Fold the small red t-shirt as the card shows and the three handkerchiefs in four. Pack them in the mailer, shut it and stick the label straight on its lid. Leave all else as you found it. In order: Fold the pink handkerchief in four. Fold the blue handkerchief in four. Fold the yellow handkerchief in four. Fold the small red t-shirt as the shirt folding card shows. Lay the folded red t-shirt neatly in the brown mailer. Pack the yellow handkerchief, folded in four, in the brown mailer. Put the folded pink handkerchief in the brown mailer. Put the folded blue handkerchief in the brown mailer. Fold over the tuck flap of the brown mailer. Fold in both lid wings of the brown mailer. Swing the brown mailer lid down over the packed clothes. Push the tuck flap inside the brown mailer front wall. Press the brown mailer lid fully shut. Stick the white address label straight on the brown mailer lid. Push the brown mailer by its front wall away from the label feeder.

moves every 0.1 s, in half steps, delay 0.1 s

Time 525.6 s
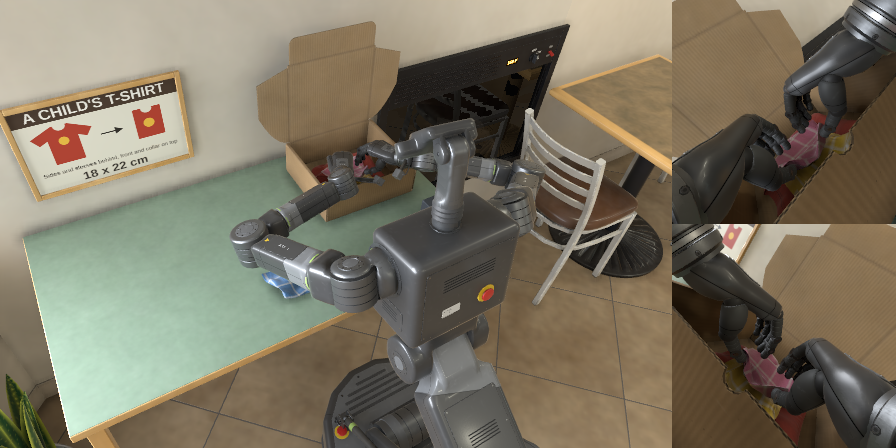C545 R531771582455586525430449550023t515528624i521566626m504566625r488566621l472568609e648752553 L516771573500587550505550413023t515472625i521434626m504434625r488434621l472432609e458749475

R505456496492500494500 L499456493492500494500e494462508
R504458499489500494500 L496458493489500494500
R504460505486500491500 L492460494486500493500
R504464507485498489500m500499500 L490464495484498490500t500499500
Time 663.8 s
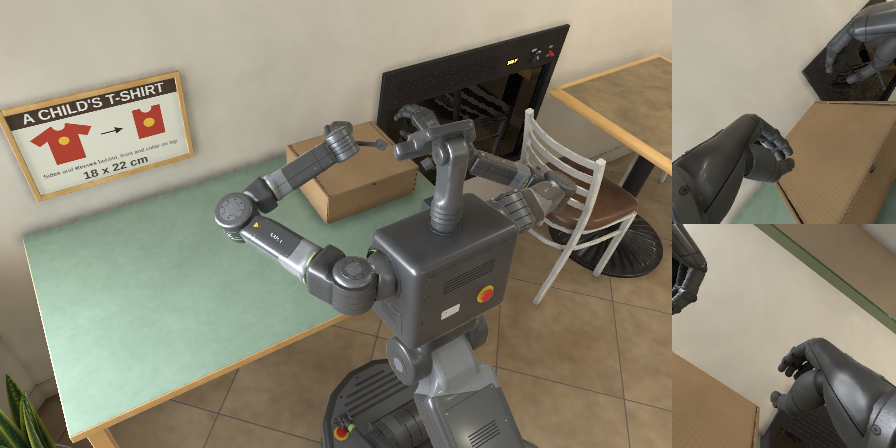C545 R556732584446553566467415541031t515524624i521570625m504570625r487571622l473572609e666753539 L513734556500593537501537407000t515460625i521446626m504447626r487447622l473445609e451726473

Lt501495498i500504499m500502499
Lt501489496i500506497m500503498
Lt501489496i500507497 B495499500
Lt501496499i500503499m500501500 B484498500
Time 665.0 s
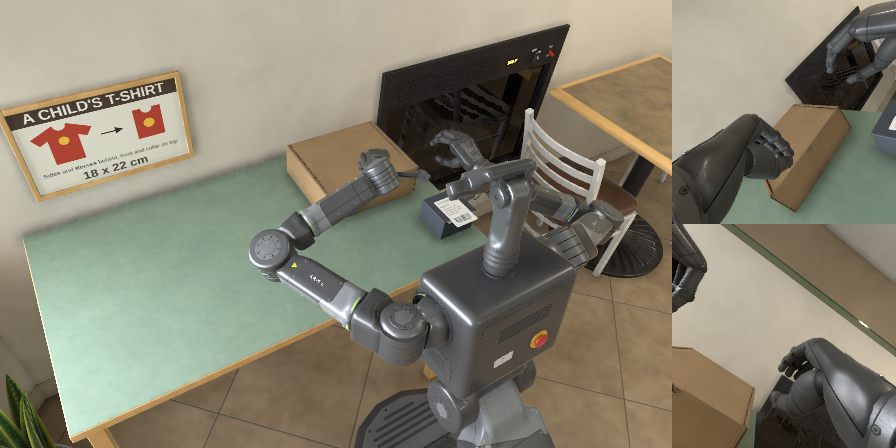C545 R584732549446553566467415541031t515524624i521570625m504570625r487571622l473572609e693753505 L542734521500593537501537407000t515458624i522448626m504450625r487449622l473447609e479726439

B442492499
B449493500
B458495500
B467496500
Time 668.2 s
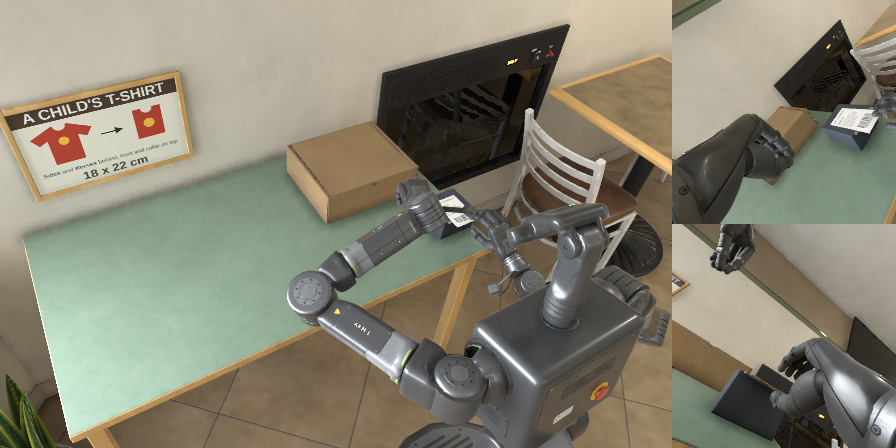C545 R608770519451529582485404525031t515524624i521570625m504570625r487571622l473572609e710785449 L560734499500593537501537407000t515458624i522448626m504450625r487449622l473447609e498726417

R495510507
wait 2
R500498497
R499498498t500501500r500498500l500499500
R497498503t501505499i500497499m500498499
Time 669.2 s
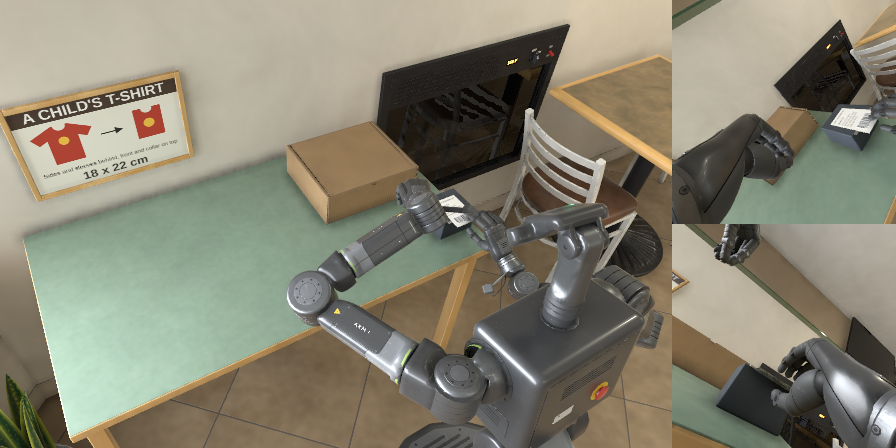C545 R606771522451527583486404524027t515526624i521568625m504568625r487567622l473570609e707787450 L560734499500593537501537407000t515458624i522448626m504450625r487449622l473447609e498726417

R492498512t500503500i500496500m500495500r500496500l500495500
R492496509i500496500m500495500l500497500
R494498508t500503500i500497500m500497500
R495498504t500502500i500499500m500499500
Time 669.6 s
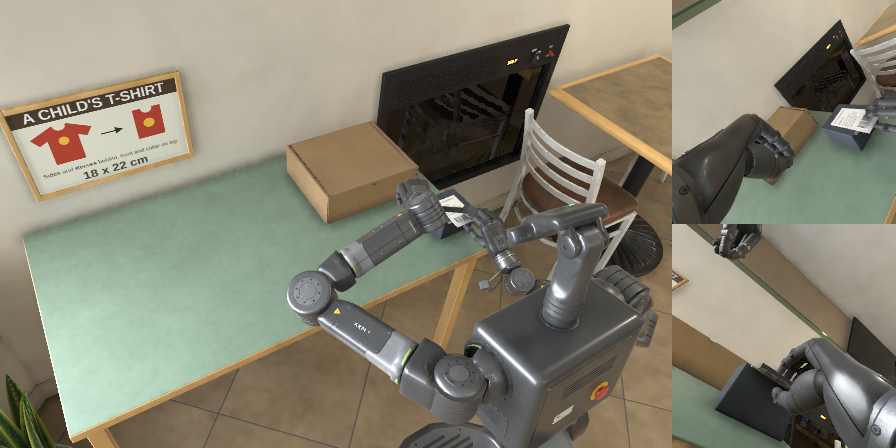C545 R605771525451527583486404524018t515530624i521563625m504563625r487562622l473564609e705788451 L560734499500593537501537407000t515458624i522448626m504450625r487449622l473447609e498726417

Rt501506498i500497499m500499499
Rt500499500i500501500m500501500
Rt500502500i500499500m500499500r500497500l500497500
Rt499498502i500500501l500498500
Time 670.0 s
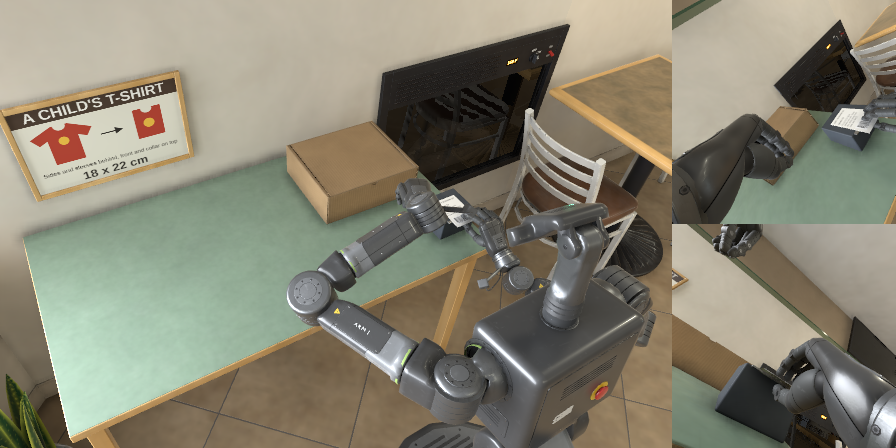C545 R604771526451527583486404524014t515533623i521562625m504562625r487562622l473564609e704788452 L560734499500593537501537407000t515458624i522448626m504450625r487449622l473447609e498726417

Rt500502501i500497500m500497500l500498500
Rt500501500i500499500m500499500
Rt501507498i500496499m500498500
Rt500502500i501500500m500501500
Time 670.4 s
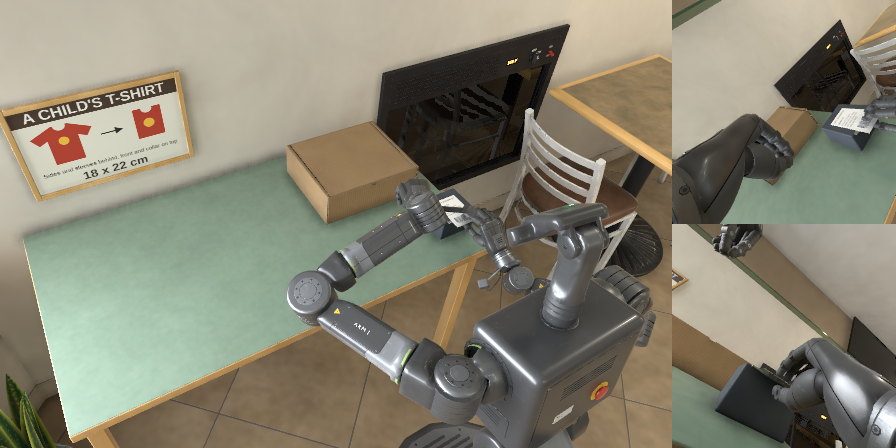C545 R604771526451527583486404524011t515534624i521560625m504560625r488559622l473562609e705788452 L560734499500593537501537407000t515458624i522448626m504450625r487449622l473447609e498726417

Rt500504499i500498500m500499500r500498500l500497500
Rt499500501i500498501m500497501
Rt500501500i500499500m500499500l500498500
Rt500499501i500499500m500499500
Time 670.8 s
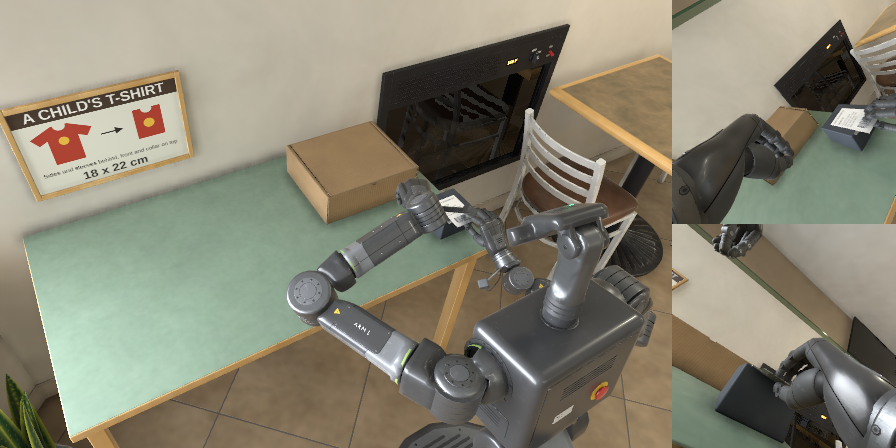C545 R604771526451527583486404524006t515537624i521558626m504558626r488558622l473559609e705788452 L560734499500593537501537407000t515458624i522448626m504450625r487449622l473447609e498726417

Rt500501499i500498499m500499499r500496500l500496500
Rt500506498i500496499m500497499r500494500l500495500
Rt500504500i500496500m500495500r500495500
Rt500501501i500499500r500499499l500497500
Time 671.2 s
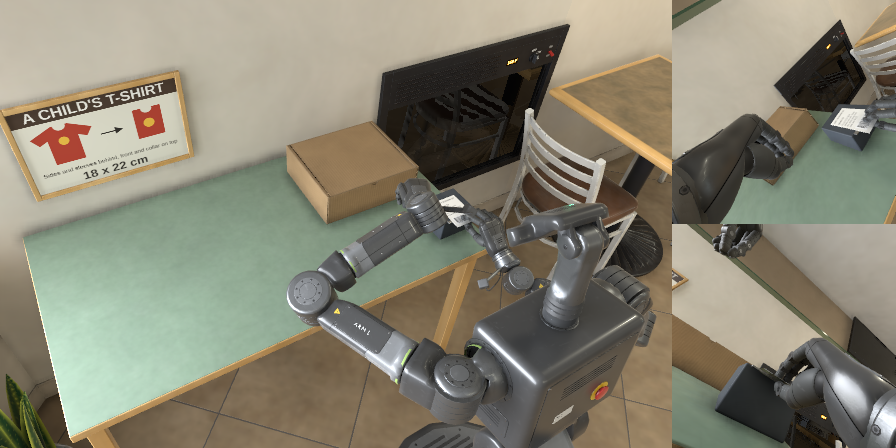C545 R604771526451527583486404523000t515540623i521555625m504556625r487554622l473554609e705788452 L560734499500593537501537407000t515458624i522448626m504450625r487449622l473447609e498726417

Rt500501501i500502500m500496500r500500499
Rt500500499i500499500m500500499r500498499l500498500
Rt500505498i500496499m500499499r500499500
Rt501509496i499493498m500498498
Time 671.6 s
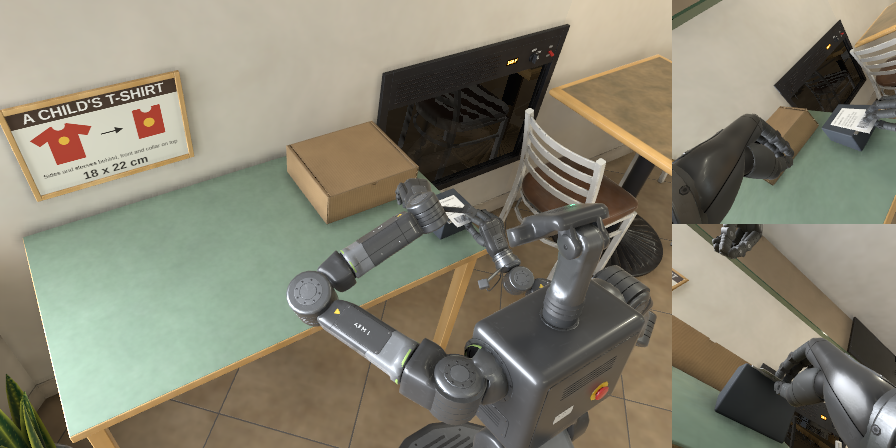C545 R604771526451527583486404523000t515540624i521555625m504555625r487553622l473552609e705788452 L560734499500593537501537407000t515458624i522448626m504450625r487449622l473447609e498726417

Rm500497499r501498499
Rt501509497
hold
Rr500499500
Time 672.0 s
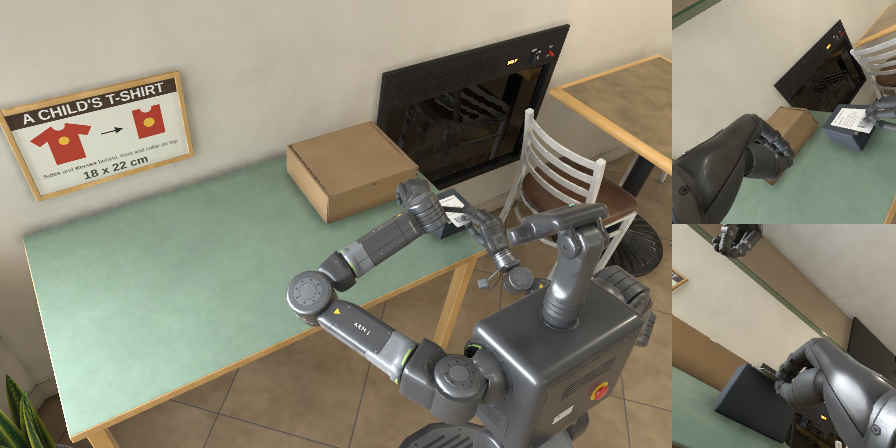C545 R604771526451527583486404523000t515541623i520554625m504554625r488553622l473552609e705788452 L560734499500593537501537407000t515458624i522448626m504450625r487449622l473447609e498726417

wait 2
R500496497r500498499
R502494496
R503492495
R503490492
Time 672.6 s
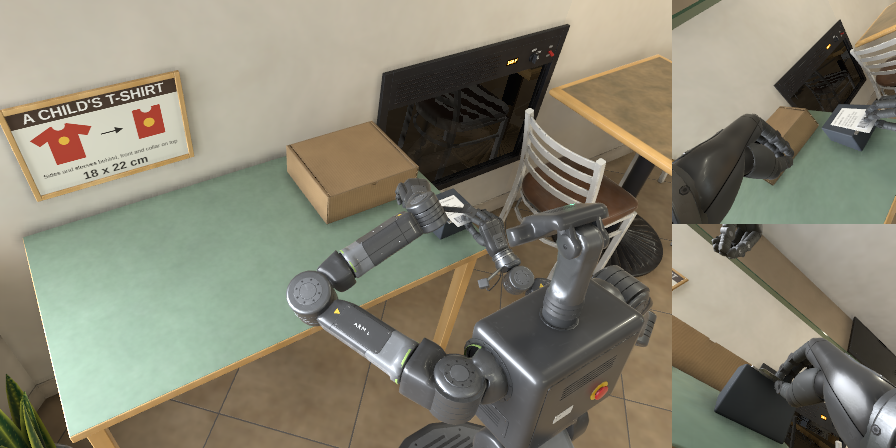C545 R604771525451528583486404524000t515541623i520554625m504554625r487553622l473552609e705787452 L560735499500593537501537407000t515458624i522448626m504450625r487449622l473447609e498726417

R503488492500500500500
R500498497
Rt500508497l500499500
Rm500497498
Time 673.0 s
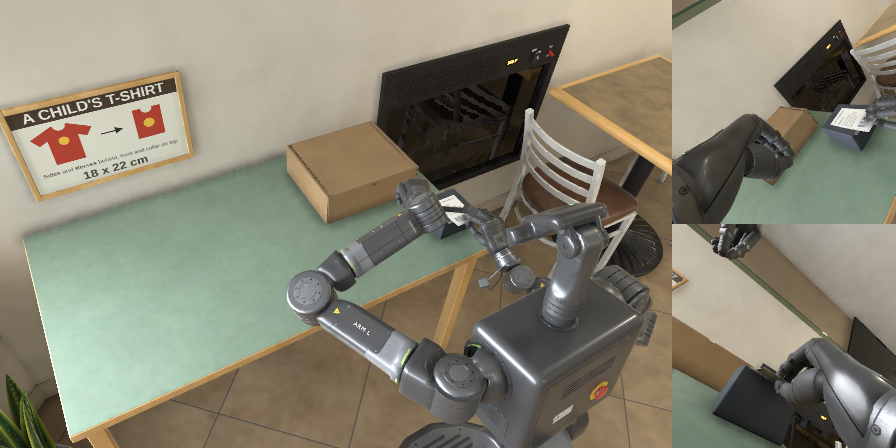C545 R605770525451528583486404524000t515542623i520554625m504554625r487553621l473552609e705787451 L560734499500593537501537407000t515458624i522448626m504450625r487449622l473447609e498726417

hold
hold
hold
hold
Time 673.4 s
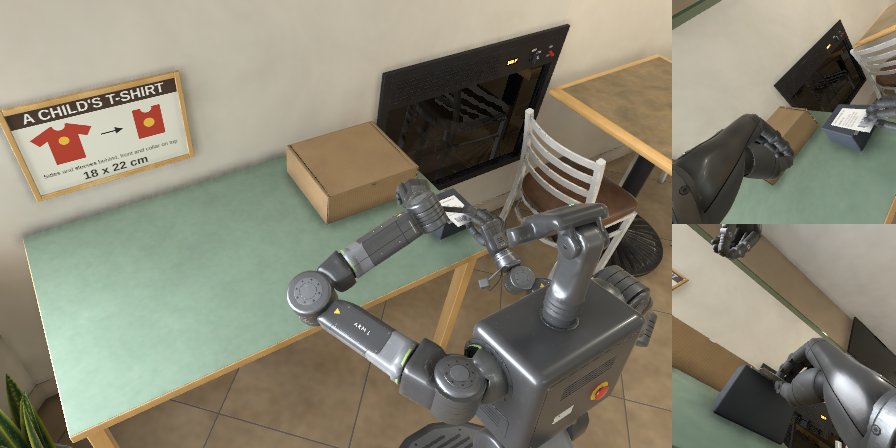C545 R604770525451528583486404524000t515541623i520553625m504554624r487553621l473551609e705787451 L560734499500593537501537407000t515458624i522448626m504450625r487449622l473447609e498726417

R502494496
R502490496
R502488493
R502486493
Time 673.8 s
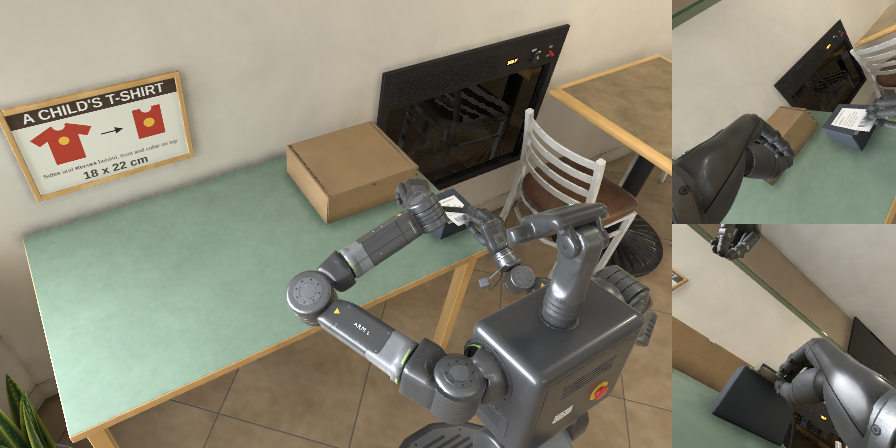C545 R605769525451528583486404524000t515542623i520553625m504554624r487553621l473551609e705787452 L560735499500593537501537407000t515458624i522448626m504450625r487449622l473447609e498726417

R502486493
R502488496
hold
R500496497
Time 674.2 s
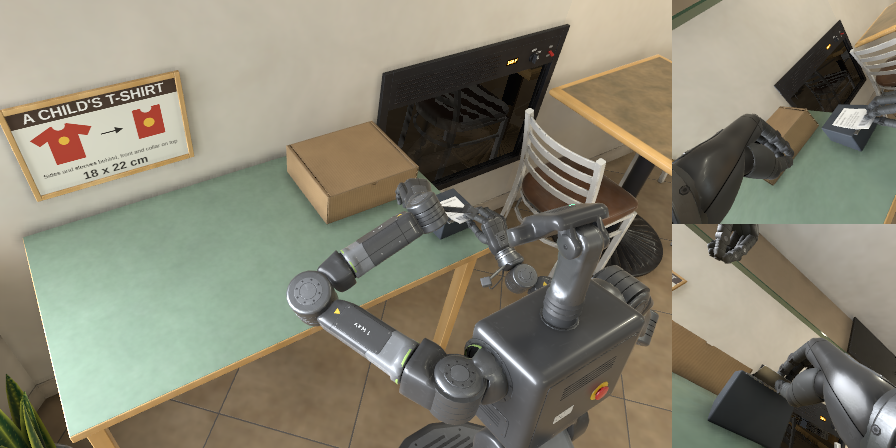C545 R605768524451528583486404524000t515542623i520553625m504554624r488552621l473551609e706787452 L560734499500593537501537407000t515458624i522448626m504450625r487449622l473447609e498726417

hold
hold
R500486497
R499474496
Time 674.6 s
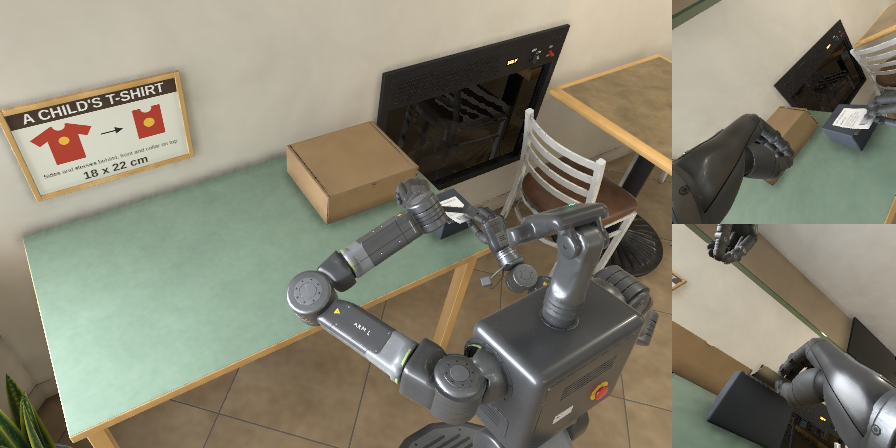C545 R605767524451528583486404524000t515542623i520553625m504554624r488552621l473551609e706787452 L560735499500593537501537407000t515458624i522448626m504450625r487449622l473447609e498726417

R497464497
R497460497
R495456497
R492454497499500498500e497488530
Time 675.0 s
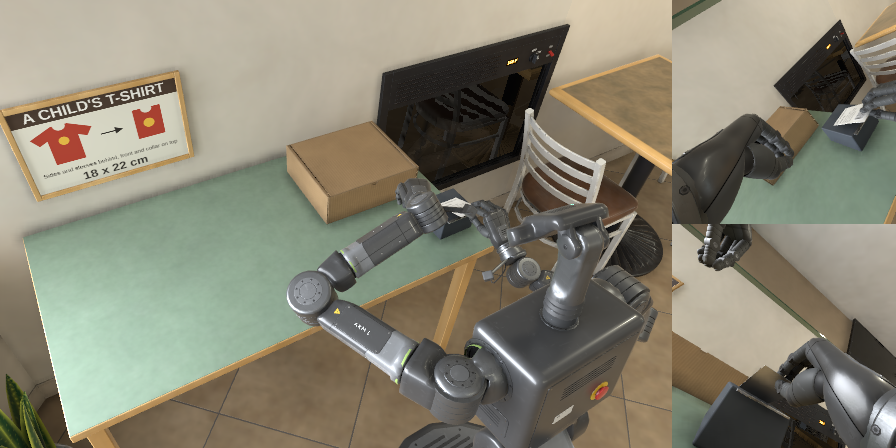C545 R604759524451528583486404524000t515542623i520553625m504554624r488552621l473551609e705786455 L560734499500593537501537407000t515458624i522448626m504450625r487449622l473447609e498726417

R487454498e493486538
R485454498496500498500
R477456498496500498500
R473458497496500498500
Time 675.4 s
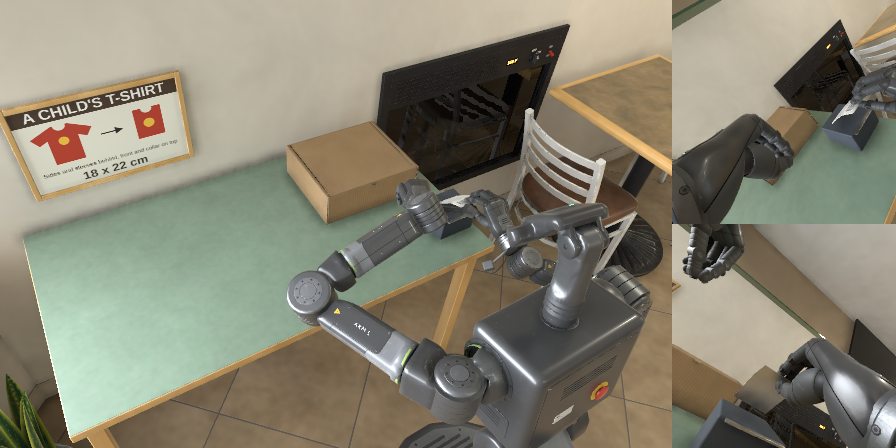C545 R601750524451531582485405526000t515542623i520553625m504554624r488552621l473551609e702783464 L560735499500593537501537407000t515458624i522448626m504450625r487449622l473447609e498726417

R470464497496500498500
R470468497497500497500
R472472498497500497500
R476476497t499507498m501498500
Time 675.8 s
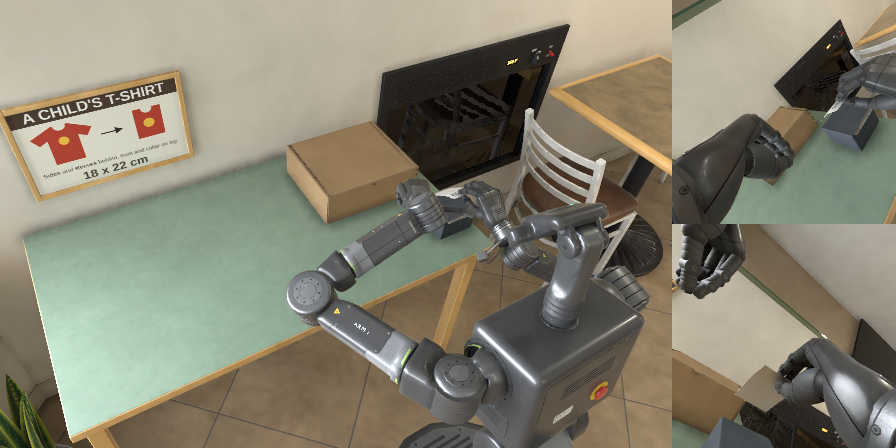C545 R595744524452534581483406529000t515542623i520553625m504554624r488552621l473551609e694783471 L560734499500593537501537407000t515458624i522448626m504450625r487449622l473447609e498726417

R486486496
hold
R500498497500500500500
hold
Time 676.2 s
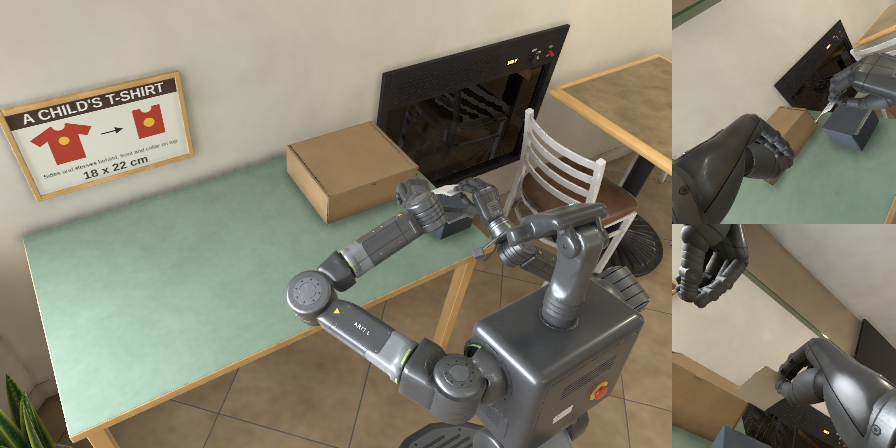C545 R593742524452534581483406529000t515542623i520553625m504554625r488552621l473551609e691784473 L560734499500593537501537407000t515458624i522448626m504450625r487449622l473447609e498726417

Re505490509
Re515470527
R499496498e523448541
Re524438546
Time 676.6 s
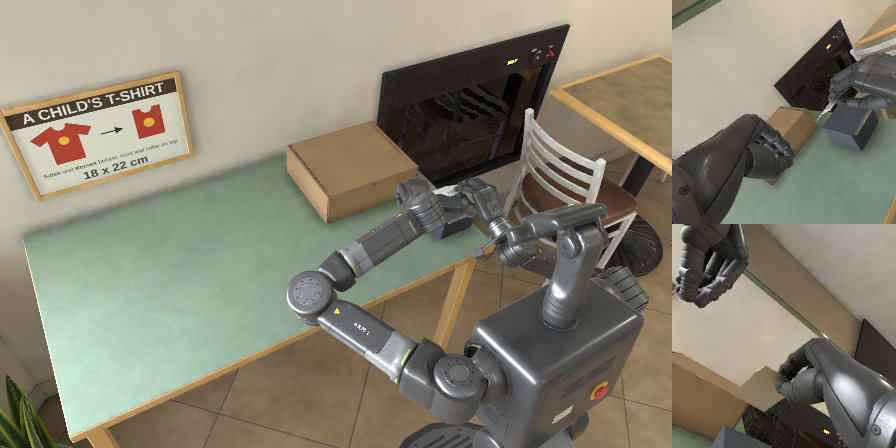C545 R593742524452534581483406529000t515542623i520553625m504554625r488552621l473551609e694778478 L560734499500593537501537407000t515458624i522448626m504450625r487449622l473447609e498726417

Re521436543
Re517438541
Re512440538
R500498497e509442535
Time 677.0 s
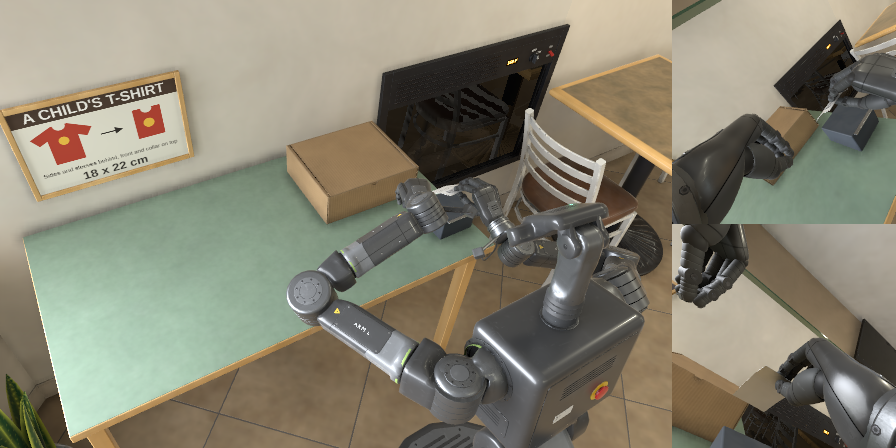C545 R593742524452534581483406529000t515542623i520553625m504554625r488552621l473551609e698764486 L560735499500593537501537407000t515458624i522448626m504450625r487449622l473447609e498726417

Re505444530
Re502446527
Rt500508497m500497498e500446524
Re498448523
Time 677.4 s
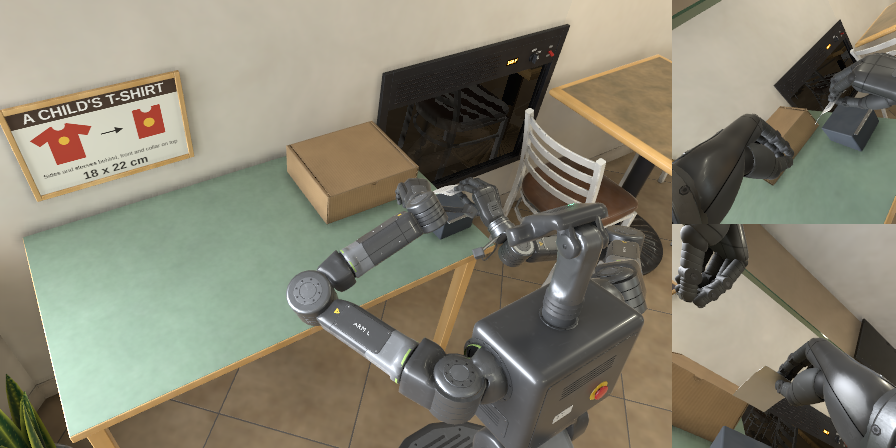C545 R593742524452534581483406529000t515542623i520553625m504554625r488552621l473551609e698753492 L560734499500593537501537407000t515458624i522448626m504450625r487449622l473447609e498726417

Re497450521
Re496452520
Re496462514
hold
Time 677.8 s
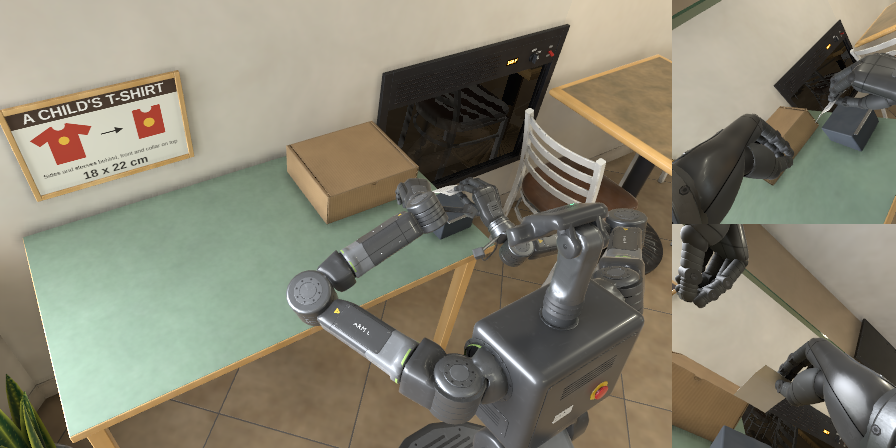C545 R593742524452534581483406529000t515542623i520554625m504554625r488552621l473551609e697743496 L560734499500593537501537407000t515458624i522448626m504450625r487449622l473447609e498726417

hold
hold
hold
R490494498 L489498502498504501500
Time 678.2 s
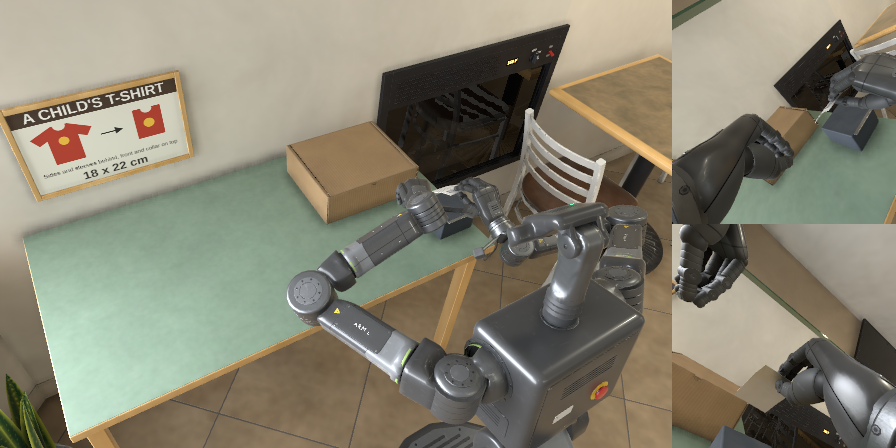C545 R593742524452534581483406529000t515542623i520554625m504554625r488552621l473551609e697743496 L560735499500593537501537407000t515458624i522448626m504450625r487449622l473447609e498726417

R482492497499500498500 L480496507497510500500
R475490498499502498500 L469494511497514500500
R472488498 L465494512497516500500
R468486496500502500500 L464494513496520501500
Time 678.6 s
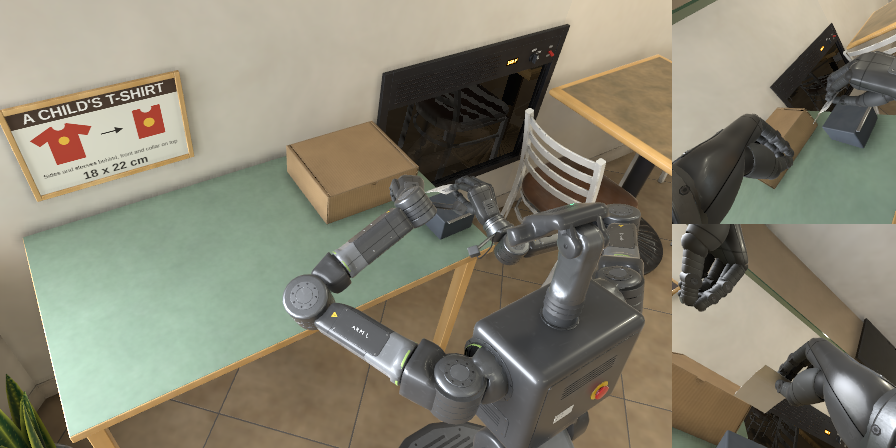C545 R588741524453535581482406530000t515542623i520554625m504554625r488552621l473551609e692744498 L554734501503594534493535406000t515458624i522448626m504450625r487449622l473447609e495726413

R465484496500502500500 L461494516496522501500
R463484497499502498500 L458494518496522501500
R463484497499502498500e453498517 L455494518496522501500
R460484497e451496516 L455492518496522501500
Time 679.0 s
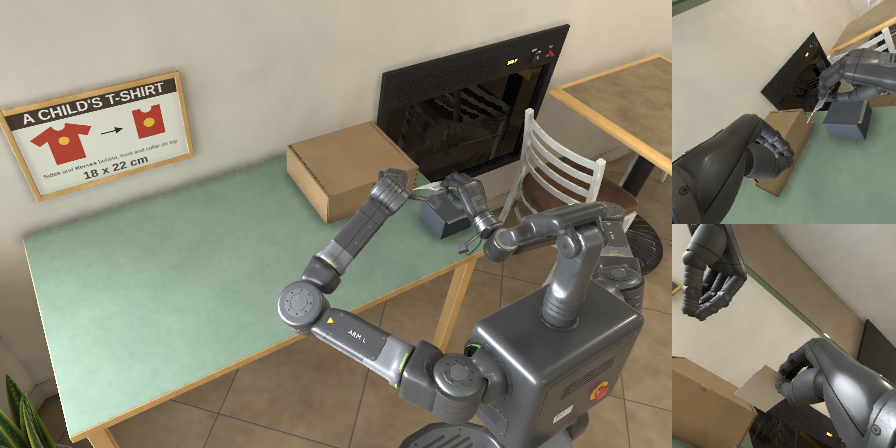C545 R581738524455536581482407532000t515542623i520554625m504554625r488552621l473551609e683744502 L545733505507595530477531408000t515458624i522448626m504450625r487449622l473447609e493727410

R460484497500502500500 L456492520496522501500
R463486497499504498500 L458492518496522501500
R466486498 L461494516497522503500
R469486498 L465496515497520503500
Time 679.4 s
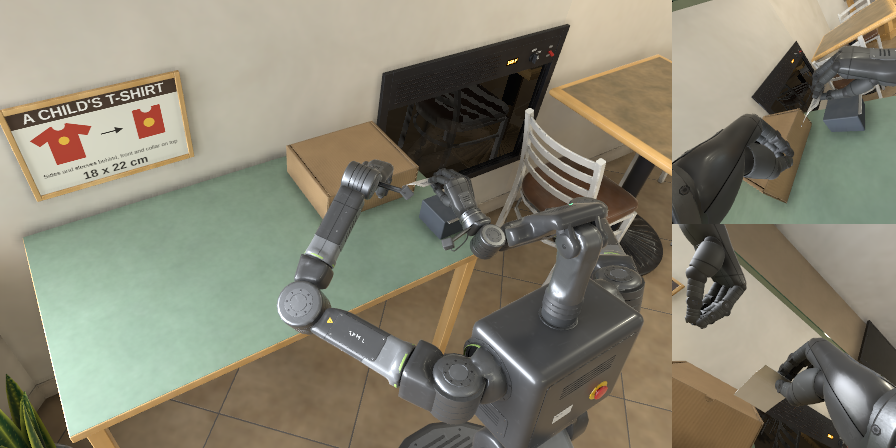C545 R572735524457537582482407533000t515542623i520554625m504554625r488552621l473551609e672745504 L536732509511596525462527412000t515458624i522448626m504450625r487449622l473447609e494726412

R470488497498502501500 L468496515496518501500
R476490497 L472494514497514503500
R480490496 L477494510497512503500
R490492498 L487496503
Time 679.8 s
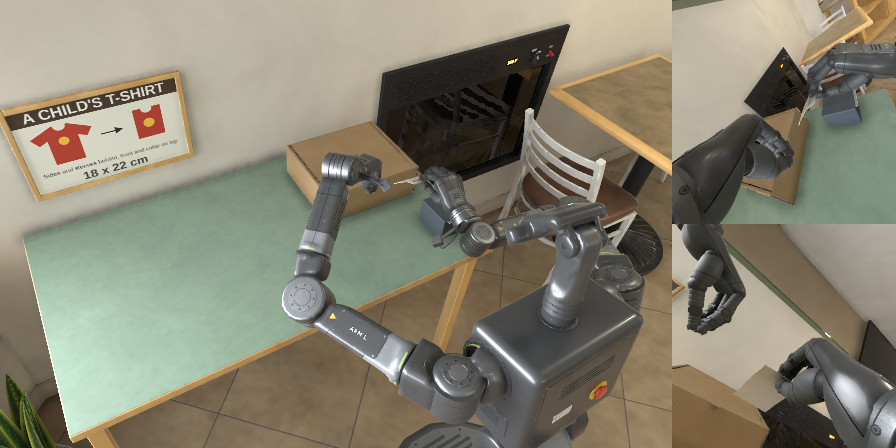C545 R567734524457538582483407533000t515542623i520554625m504554625r488552621l473551609e666745505 L530732513512597521451524416000t515458624i522448626m504450625r487449622l473447609e497726415

L497498500500502500500
L500498497
hold
hold
B505501500
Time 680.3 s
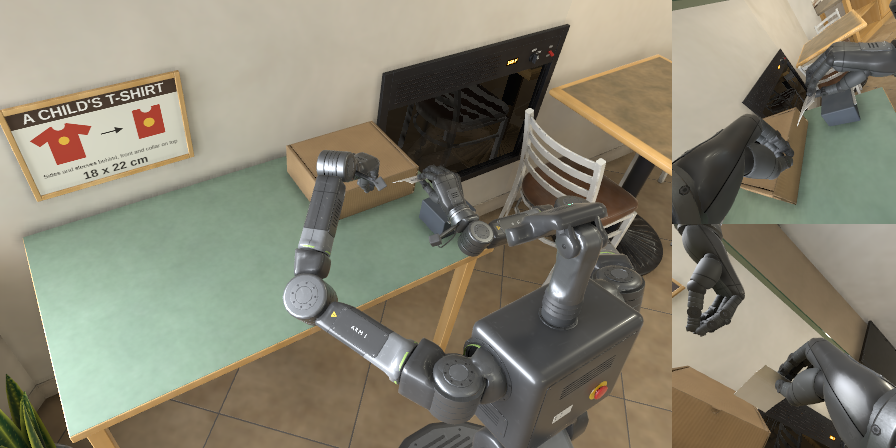C545 R567733524457537582483407533000t515542623i520554625m504554625r488552621l473551609e665745505 L529732513513597521451524416000t515458624i522448626m504450625r487449622l473447609e497725416

B515502500
B525503500
R494504505499500498500 B534503500
Re497492503 B543504500
